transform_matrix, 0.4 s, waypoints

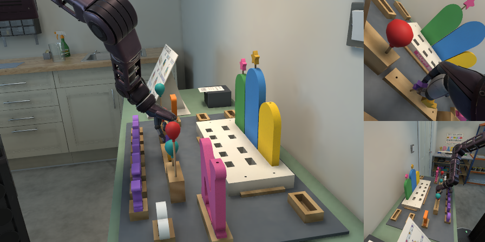R 371 -298 75, -7 -15 -99, 90 -43 0, 0, tips 13 30 104, 14 49 105, 5 37 54, -8 34 50, -18 34 45. Base. Camera -62 -1059 463, 51 79 -36, 83 -56 -6
matrix: 0.425 0.903 -0.067 0.371 0.890 -0.430 -0.152 -0.298 -0.166 0.005 -0.986 0.075; gripper: 0.000; thumb: 0.013 0.030 0.104; index: 0.014 0.049 0.105; middle: 0.005 0.037 0.054; ring: -0.008 0.034 0.050; little: -0.018 0.034 0.045
base: 0.000 0.000 0.000

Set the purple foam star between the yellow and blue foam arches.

matrix: 0.425 0.902 -0.072 0.377 0.888 -0.431 -0.161 -0.306 -0.176 0.004 -0.984 0.134; thumb: 0.015 0.042 0.100; index: 0.015 0.038 0.101; ring: -0.009 0.034 0.048; little: -0.018 0.035 0.043
base: 0.001 0.001 0.001
